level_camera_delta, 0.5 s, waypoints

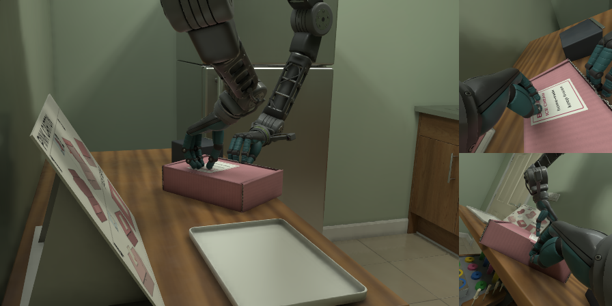R 41 323 1223, -24 75 -61, -47 -64 -61, 0, tips 15 41 124, 21 51 125, 4 49 125, -12 51 121. L -53 285 1118, -4 100 4, 87 5 -48, 9, tips 15 -36 124, 21 -60 126, 4 -58 125, -12 -61 121. Base. Camera 365, 0 23 97, 100 -2 0

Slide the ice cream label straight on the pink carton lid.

R498500494t501504499i500498499m500500501r500500500 L534468470507500514544t499533501i500484500m500483500r500484500 B500500500
